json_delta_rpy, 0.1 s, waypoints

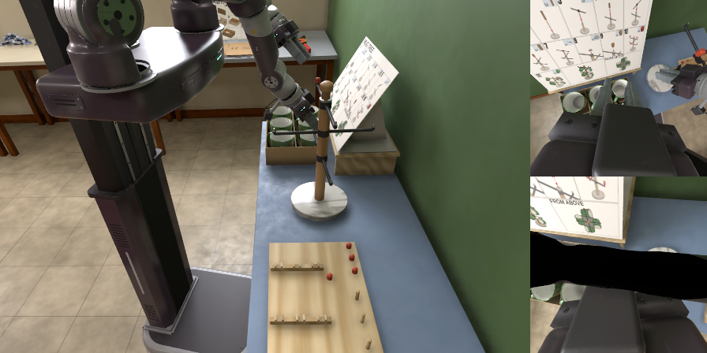R 374 242 203, 52 30 -80, 49 -87 -1, 12. L 308 432 352, 68 -18 -71, -25 -97 1, 26. Base. Camera 446 -699 686, -20 79 -58, 97 22 -4

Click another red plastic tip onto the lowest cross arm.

{"right": {"position": {"x": 0.0, "y": -0.1, "z": -7.5}, "rotation": {"roll": -0.4, "pitch": 0.6, "yaw": -0.1}, "grip": 0.00}, "left": {"position": {"x": 1.0, "y": 0.2, "z": -0.3}, "rotation": {"roll": -0.1, "pitch": -0.1, "yaw": 0.1}}, "base": {"forward": 0.2, "left": 0.3, "turn_left": 0.0}}
